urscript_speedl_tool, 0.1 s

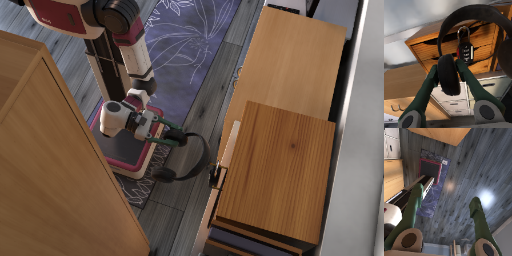R -745 942 805, 0 100 0, -95 0 32, 100. L -37 1103 500, 94 20 -27, -27 0 -96, 32. Camera 1374, 1 90 43, 100 -1 0

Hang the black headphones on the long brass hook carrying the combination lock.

speedl(in_tool([0.000, 0.000, 0.000, 0.00, 0.00, 0.00]), a=5) # right
rq_move(0) # right
speedl(in_tool([-0.004, 0.000, 0.019, -0.04, -0.07, 0.00]), a=5) # left
rq_move(255) # left
